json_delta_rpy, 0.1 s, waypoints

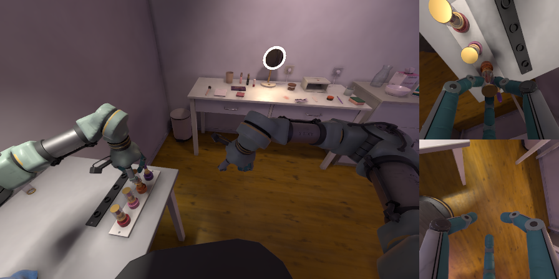R 490 -142 150, 39 7 -92, 43 -90 11, 49, tips 0 -33 146, 28 16 146, -28 17 146. L 514 216 118, 6 4 -100, 23 97 6, 21, tips 0 18 145, 16 -10 145, -16 -9 145. Base. Camera 111 -11 586, 77 -10 -64, -13 -99 0

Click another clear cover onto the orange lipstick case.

{"right": {"position": {"x": -0.2, "y": 0.2, "z": 0.1}, "rotation": {"roll": 0.0, "pitch": 0.2, "yaw": 0.0}, "grip": 0.35, "thumb": {"thumb_x": 0.0, "thumb_y": 0.3, "thumb_z": -0.1}, "index": {"index_x": 0.5, "index_y": 0.1, "index_z": 0.0}, "middle": {"middle_x": -1.0, "middle_y": 0.3, "middle_z": 0.0}}, "left": {"position": {"x": 0.1, "y": -0.8, "z": -3.4}, "rotation": {"roll": -0.5, "pitch": 0.1, "yaw": 0.0}, "grip": 0.04, "thumb": {"thumb_x": 0.0, "thumb_y": -20.0, "thumb_z": -10.4}, "index": {"index_x": -25.4, "index_y": 15.0, "index_z": -17.4}, "middle": {"middle_x": 23.4, "middle_y": 14.8, "middle_z": -15.2}}, "base": {"forward": 0.0, "left": 0.2, "turn_left": 0.0}}
